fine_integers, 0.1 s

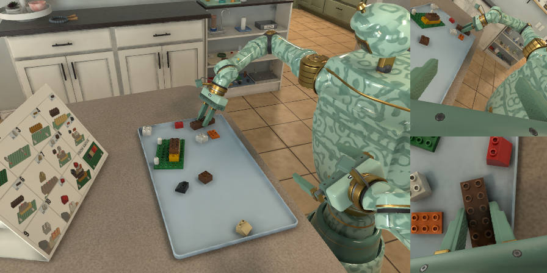R 405 -452 24, 50 4 -86, 9 -100 0, 31. L 431 138 246, -16 -95 -26, -92 5 40, 110. Base. Camera 923 513 707, -40 -72 -57, -88 48 0
40473,-45211,2375,-30113,-1330,-8149,3089,43102,13754,24610,14932,-11503,6869,11000,0,0,0

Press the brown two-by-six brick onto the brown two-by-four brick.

40932,-44884,4328,-30086,-1460,-8135,6,43132,13757,24595,14930,-11505,6871,11000,-6,-2,2
